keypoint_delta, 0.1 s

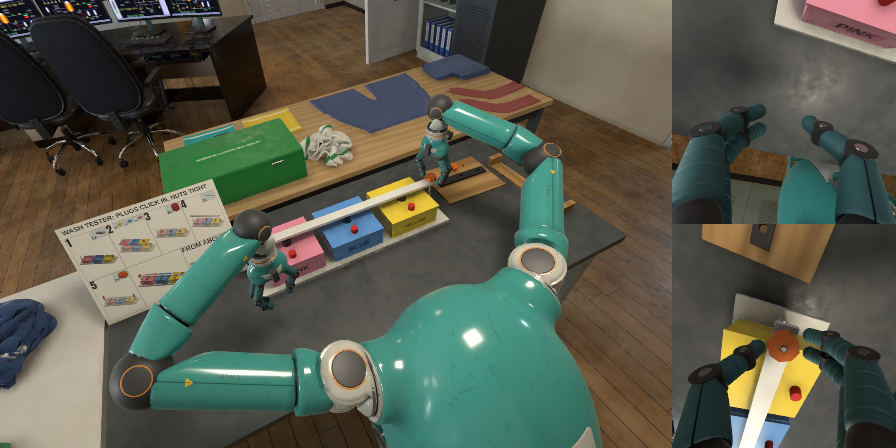R 250 707 891, 1 100 -1, 71 -1 -71, 42, tips 0 -30 146, 12 29 146, -12 29 146. L -200 689 451, 0 100 0, 81 0 59, 39, tips 0 29 146, 12 -28 147, -12 -28 147. Base. Camera 850, -6 71 70, 100 9 0

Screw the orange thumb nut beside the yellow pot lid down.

R500500500503500497496500503t500502500i500498500m500498500 L500500500503500503496500498t500500500i500500500m500500500 B500500500
